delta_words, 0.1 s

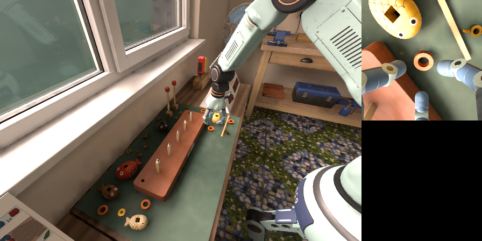R 154 518 645, -4 100 4, 9 5 -100, 43, tips 0 -30 146, 26 15 147, -26 15 147. Base. Camera 592, -1 63 78, 100 1 0

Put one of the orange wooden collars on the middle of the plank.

R down 6 open 1t500500500i500500499m500500499
